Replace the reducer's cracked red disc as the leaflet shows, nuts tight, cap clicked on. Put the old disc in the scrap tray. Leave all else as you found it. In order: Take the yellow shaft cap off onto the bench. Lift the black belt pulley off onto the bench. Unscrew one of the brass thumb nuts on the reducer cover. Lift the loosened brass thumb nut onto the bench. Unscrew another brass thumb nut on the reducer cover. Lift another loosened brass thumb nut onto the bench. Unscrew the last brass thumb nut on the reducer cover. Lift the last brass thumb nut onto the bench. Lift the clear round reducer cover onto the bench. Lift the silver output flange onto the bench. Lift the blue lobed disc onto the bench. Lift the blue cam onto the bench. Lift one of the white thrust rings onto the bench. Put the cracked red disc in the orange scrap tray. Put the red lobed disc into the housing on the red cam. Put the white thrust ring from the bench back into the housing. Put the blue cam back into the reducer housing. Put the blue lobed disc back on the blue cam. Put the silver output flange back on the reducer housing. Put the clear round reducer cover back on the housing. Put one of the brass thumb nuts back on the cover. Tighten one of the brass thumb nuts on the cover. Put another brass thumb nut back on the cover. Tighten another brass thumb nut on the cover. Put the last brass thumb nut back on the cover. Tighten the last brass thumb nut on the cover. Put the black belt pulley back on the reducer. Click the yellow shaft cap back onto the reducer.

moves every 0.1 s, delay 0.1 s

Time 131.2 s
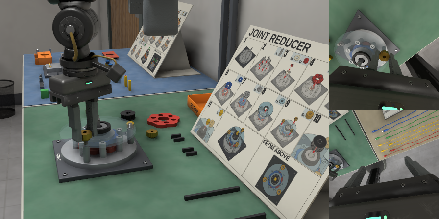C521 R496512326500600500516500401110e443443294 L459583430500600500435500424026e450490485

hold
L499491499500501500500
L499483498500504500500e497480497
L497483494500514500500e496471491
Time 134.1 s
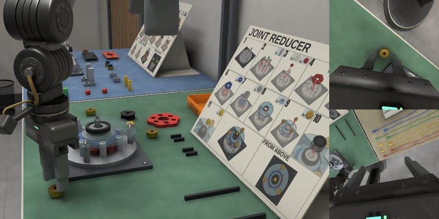C521 R496512326500600500516500401110e443443294 L450594407500600500434500575041e455491458

L502454509501494500528
L505465518500488500500
L508478527500483500500
L512490535500478501500e493492534
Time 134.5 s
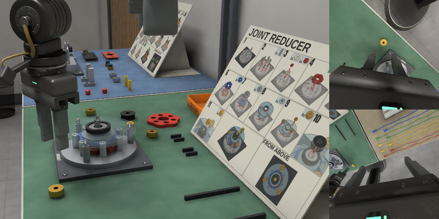C521 R496512326500600500516500401110e443443294 L451575410501600500428500569045e451477465

L513497539500475501500e493497537
L513500540500474500500
L512500539500475500500
L513500540500474500500
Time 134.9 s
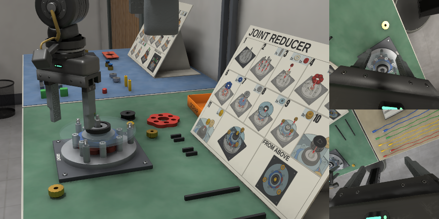C521 R496512326500600500516500401110e443443294 L456573426500600500409500541069e448476480

L512501540500475500500
L511504536500477500500
L509509529500481500500
L507519519501487500500e499512512
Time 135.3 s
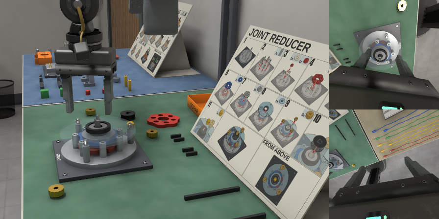C521 R496512326500600500516500401110e443443294 L461573442500600500400500507069e444478495

L504527511501493500500e504517503
L502525504
L501516501
L500508500
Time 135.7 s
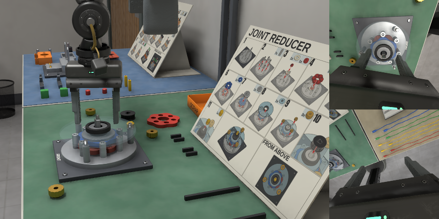C521 R496512326500600500516500401110e443443293 L463583447500600500400500494069e444484498

L499504500500500499460
L499502500500500499460
L499501500500500500460
L500500500500500500460
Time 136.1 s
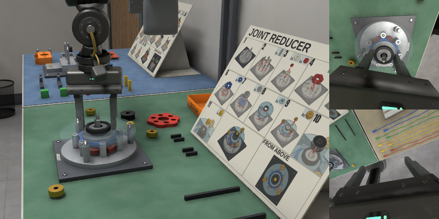C521 R496512326500600500516500401110e443443293 L463585447501600500400501494052e445486498

L500500500500500500490
L500500500500500500490
L500500500500500500490
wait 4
L499493500
L499486500
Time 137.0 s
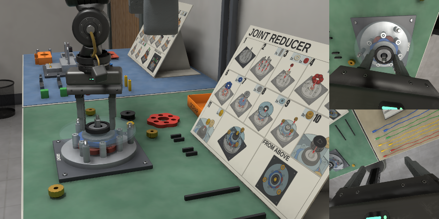C521 R496512326500600500516500401110e443443293 L463585447500600500400500494051e445486498

L500475499
L501469498
L504471490
L509479479
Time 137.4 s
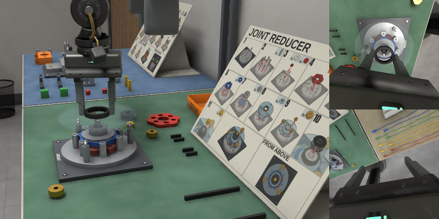C521 R496512326500600500516500401110e443443293 L463576447501600500400501494051e443480498

L516489465500500501500e511492466
L522496455e515497455
L524499449e516502449
L524500448e514504448
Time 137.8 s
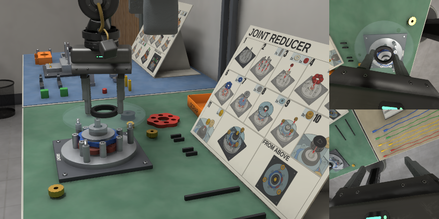C521 R496512326500600500516500401110e443443294 L470571432499600500400499494051e447477485

L523503447e512508445
L522508451e509512448
L518520460e507518456
L514533472
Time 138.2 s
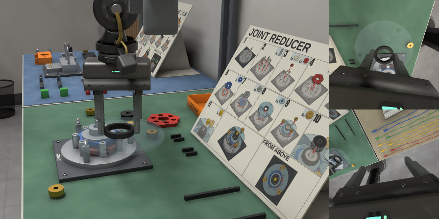C521 R496512326500600500516500401110e443443294 L479572413499600500400499494051e452480463

L508542486
L503545496
L500540501
L500533501
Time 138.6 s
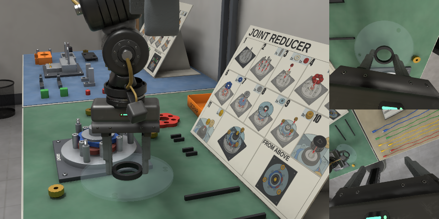C521 R496512326500600500516500401110e443443294 L483590405499600500400499494051e455492453

L500523501
L499515500
L499506500
hold
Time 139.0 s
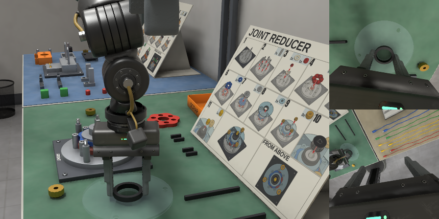C521 R496512326500600500516500401110e443443294 L483599405500600500400500494051e455500452

L500500501
hold
L500500500500500500518
hold
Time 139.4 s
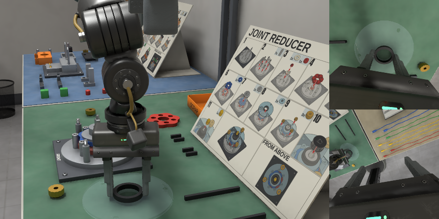C521 R496512326500600500516500401110e443443294 L483599405500600500400500494051e455500452

hold
hold
L499499500
L499492500
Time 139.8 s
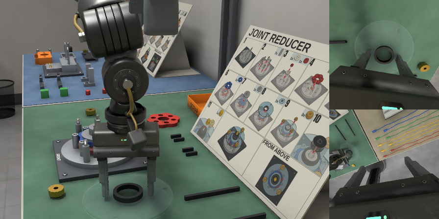C521 R496512326500600500516500401110e443443294 L483599405500600500400500494069e456500452

L500481500e499485503
L500467500e497473504
L499457501e496467506
L496454508e495466513
